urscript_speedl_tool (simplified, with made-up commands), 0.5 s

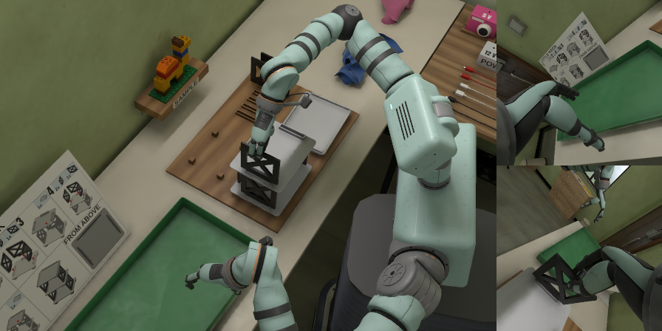R 44 1219 902, -3 100 -2, -48 -3 -88, 12, tips 13 27 104, 18 52 106, 4 51 106. L -58 1233 551, 0 100 0, 98 0 -21, 81, tips 13 10 103, 18 -89 104, 3 -90 105. Base. Camera 1478, 1 82 58, 100 -1 0

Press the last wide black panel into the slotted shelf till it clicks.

right: speedl(in_tool([-0.001, -0.004, -0.026, 0.00, 0.00, 0.00]), a=5)
right: rq_move(211)
right: set_thumb([0.000, 0.000, 0.000])
right: set_index([0.000, 0.000, 0.000])
right: set_middle([0.000, 0.000, 0.000])
left: speedl(in_tool([0.000, 0.000, 0.000, 0.00, 0.00, 0.00]), a=5)
left: rq_move(0)
left: set_thumb([0.000, 0.000, 0.000])
left: set_index([0.000, 0.000, 0.000])
left: set_middle([0.000, 0.000, 0.000])
set_base([0.000, 0.000, 0.000])
